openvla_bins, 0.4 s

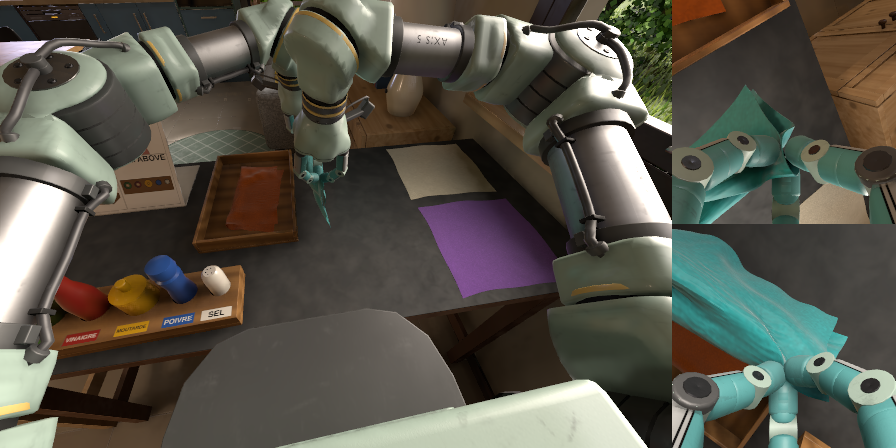R -35 -95 475, -12 43 90, 14 90 -41, 0, tips 0 -7 145, 10 3 146, -6 3 144. L -67 -243 604, 6 20 98, -22 -95 21, 6, tips 0 10 145, 9 -6 145, -10 -4 144. Base. Head -10 48. Camera 471, 0 -66 -75

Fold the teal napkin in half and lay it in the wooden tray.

109 106 145 132 124 131 0 128 128 128 128 128 128 128 128 128 107 104 147 142 128 125 0 128 128 128 128 128 128 128 128 128 128 128 128 128 128
